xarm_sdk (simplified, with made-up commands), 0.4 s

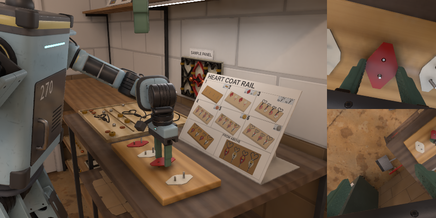R 380 -336 458, 0 0 -100, 0 100 0, 110. L 419 -21 49, 0 1 -100, -44 90 1, 52. Base. Camera 398 -835 457, 3 96 -29, 100 -4 -2
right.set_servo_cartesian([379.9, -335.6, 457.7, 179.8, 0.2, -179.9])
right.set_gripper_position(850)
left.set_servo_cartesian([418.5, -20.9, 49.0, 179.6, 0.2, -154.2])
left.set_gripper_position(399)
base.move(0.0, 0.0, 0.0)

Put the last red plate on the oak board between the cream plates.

right.set_servo_cartesian([379.8, -335.6, 458.0, 179.8, 0.2, -179.9])
left.set_servo_cartesian([418.5, -20.9, 40.4, 179.7, 0.2, -154.2])
left.set_gripper_position(318)
base.move(-0.1, -0.1, 0.0)
